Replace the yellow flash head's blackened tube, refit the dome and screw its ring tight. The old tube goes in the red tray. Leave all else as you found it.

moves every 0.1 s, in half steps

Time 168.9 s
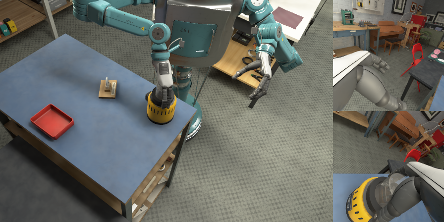C553 R513681403500600503508503400096t515487623i522605624m504606626e441628453 L584661400433564463451500587084t515503624i521403625m504404625e655679463

R500500497500602500500
R499500498500598503500
R500498500501590502500e578488461
R500500500501564502500
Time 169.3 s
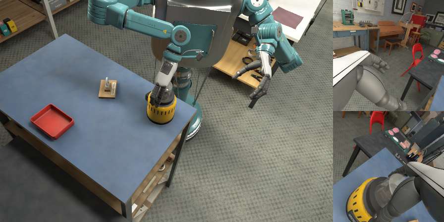C553 R513681402502600502444503417096t515487623i522605624m504606626e456624444 L584661400433564463451500587084t515503624i521403625m504404625e654679462

R500500500501530502500
hold
hold
Rt500503501
R500500500500498500500t500510502i499494501m500494500
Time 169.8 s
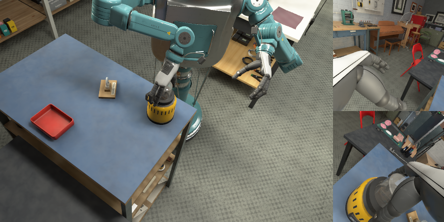C553 R513681402501600502438502422096t515488623i522605624m504606626e459624443 L584661400433564463451500587084t515503624i521403625m504404625e654679462

R500498500500496500500i499489501m500489500
R500498500500492500500i500488501m500489500
R500500500500486500500t500504500i500496500m500496500
R500500500500462500500t500503500i500502500m500496500
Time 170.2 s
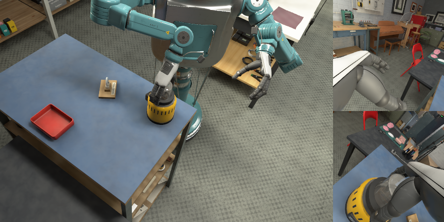C553 R513681402501600502443502418083t515497625i521595626m504596626e458624444 L584661400433564463451500587084t515503624i521403625m504404625e654679462

R501500502500432500500t500499500i500499500m500500499
R500500503499412498500t500510502i500491501m500496500e429510538
R500500503499402498500t500523501i500483501m501492500
R500500503500398500500t500532500i500479501m501489500
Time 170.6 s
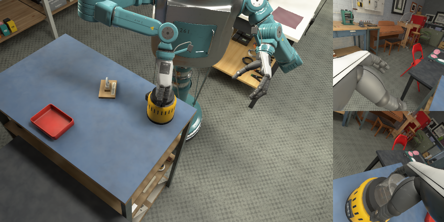C553 R513681402500600502498502400080t516499625i521594626m504595625e444626450 L584661400433564463451500587084t515503624i521403625m504404625e654679462

R500500503500398500500i499479500e443522541
R500500503502400499500i499478500m500489499
R498500501502404499500t501529499
R498500501502406499500t502529499
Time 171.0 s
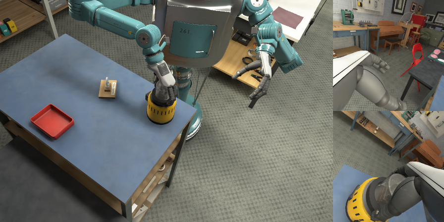C553 R513681403498600502566503425079t515500625i521594626m503594625e435631457 L584661400433564463451500587084t515503624i521403625m504404625e654679462

R498500501500408500500i499479500
R497500500500404500500
R497500500500400500500e536522467
R498498501500396500500
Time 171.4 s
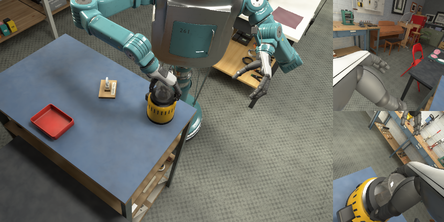C553 R513681403497600501599503485079t517500625i521594626m503594625e439637453 L584661400433564463451500587084t515503624i521403625m504404625e654679462

R500498500500396500500
R499498498500396500500
R499498498497396500500e587498450
R500496500498402501500
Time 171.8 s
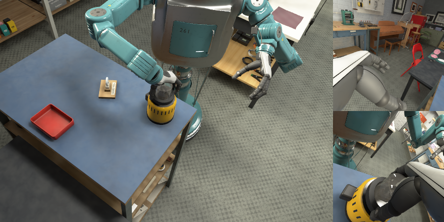C553 R512680403499600499581502558079t517500625i521594626m503594625e455640442 L584661400433564463451500587084t515503624i521403625m504404625e654679462

R500496500498412501500t499530499m502490500
R500494500500438500500
R500496500501470502500
R500498500500492503500
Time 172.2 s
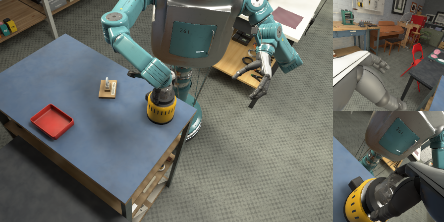C553 R512680403500600499548501588079t516500625i522594626m504594625e467639438 L584661400433564463451500587084t515503624i521403625m504404625e654679462

hold
R499500498
hold
Rt501521501i499486501m500493500
R500502500502498499500t500506501i500496501m500498500
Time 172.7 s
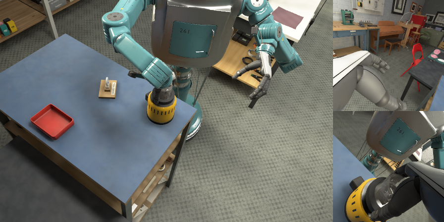C553 R512680402499600499547502588079t515500625i522594626m504594626e468639438 L584661400433564463451500587084t515503624i521403625m504404625e654679462

R500502500503496498500t500499500i500501500m500501500
R500502500502496499500t500499500i500501500m500501500
R500498500t500499500i500502500m500502500
R500490500500504500500t500498500i500502500m500503500
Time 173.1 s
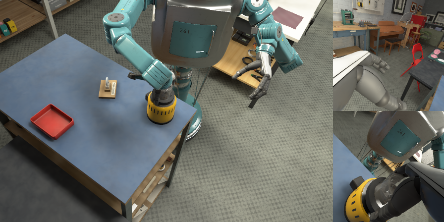C553 R512680403500600500545500589084t515497625i522596626m504596626e469639438 L584661400433564463451500587084t515503624i521403625m504404625e654679462

R500474500500516500500t500494499i499504500m500508500 L493500500
R500446500500536500500t500493499i499509499m500510500e473470510 L470500502500506500500
R496426498500552500500t500494499e458462517 L440500506500510500500
R489424495501562494500t500496499e443468526 L414500507500516500500
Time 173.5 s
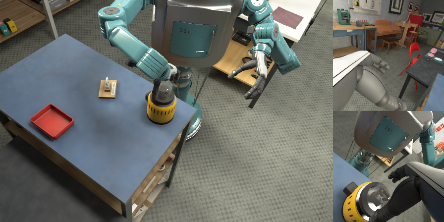C553 R512670402500600500565501576096t515490624i521604625m504606626e463634439 L578661401432564465455500589084t515503624i521403625m504404625e650680459

R479436491498564487500 L397502507500518500500
R464462484493564473500 L390502505500520500500
R450486479489564461500 L390500507500520500500
R441502476487564455500 L388500509498520501500
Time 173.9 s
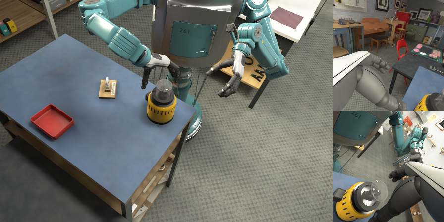C553 R506661399516598492592488538096t515488623i521605624m504606626e444635449 L555661403428564476468500595084t515503624i521403625m504404625e634680449

R440506474486564453500e397544586 L390502507498520501500e426494469
R443506475485562454500 L391504506500520500500e430492474
R444506476486562456500 L396508506500518500500e430494481
R444508476486564456500 L411520502498512501500e441504493
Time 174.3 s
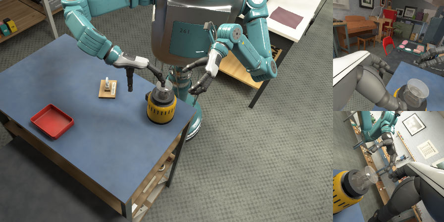C553 R495661393539587470591459497096t515488623i521605624m504606626e425643467 L532662404425565486482500598084t515503624i521403625m504404625e618679443

R447508477485560459500 L427532498e452512502
R457506481487548465500 L439542494e460516506
R471504486491536474500 L447544491
R484504492 L460536492500500500500
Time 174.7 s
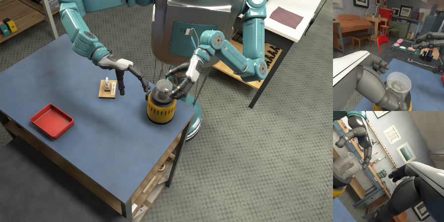C553 R486662388544573448571436470096t515488623i521605624m504606626e417648482 L517670403424564487484500599084t515503624i521403625m504404625e609682444

R496502498498506497500 L472526495
L486514498
hold
hold
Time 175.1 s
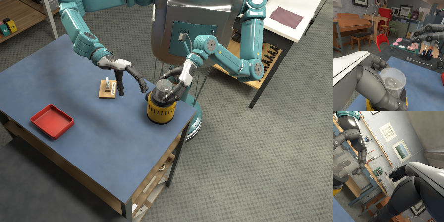C553 R485662387544572446569435469096t515488623i521605624m504606626e417649483 L513674402424564487484500599084t515503624i521403625m504404625e606683445

Ri500499501m500499500 Lt500499500
Rt500505501i500490501m500494500 Lt500494500i500506500m500506500
Rt500511501i500485501m500488500 Lt500488500i500511500m500512500
Rt500512501m500489500 Lt500488500i500511500m500512500
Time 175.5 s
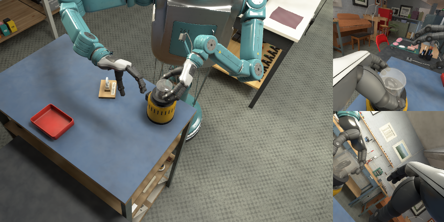C553 R485662387544572446569435469084t516496624i521593626m504598626e417649483 L514674402424564487484500599068t515495624i521411626m504412625e607683445

Rt500513500i500490500m500489500 Lt500488500i500511500m500512500
Rt499512500i500488500m500489500 Lt499500500i500501500m500501500
Rt499512500i500488500m500488500 Lt500495500i500503500m500502500
Rt500512500i500491500m500488500 Lt501487499i500507499m500504499
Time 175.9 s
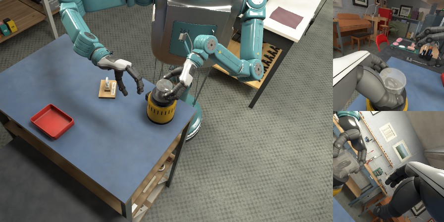C553 R485662387544572446569435469056t515511625i521579626m504584626e417649483 L514674402424564487484500599057t515489625i521417626m504417625e607683445

Rt500504500m500495500 Lt501478497i500514499m500508499
Rt500503500m500494500
Rt500503500 Lt501479496i499514498m500510498
Rt500504499i500496499m500497499
